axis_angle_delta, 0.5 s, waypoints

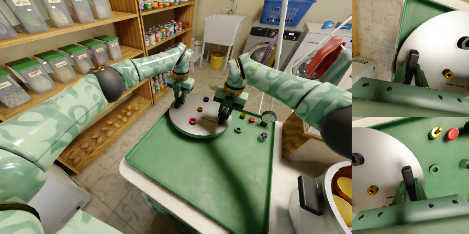R 635 -24 72, 0 0 -100, -13 -99 0, 22. L 665 186 70, -1 0 -100, -14 -99 0, 22. Base. Head 21 46. Camera 188 29 473, 65 24 -72, 35 -94 0

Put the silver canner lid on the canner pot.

right position: -3.3 -0.3 7.6; rotation: 0.00 -0.01 1.00 14.5; gripper: 0.0
left position: -8.4 0.2 7.7; rotation: 0.00 -0.03 1.00 14.5; gripper: 0.0
base: 0.0 0.0 0.0
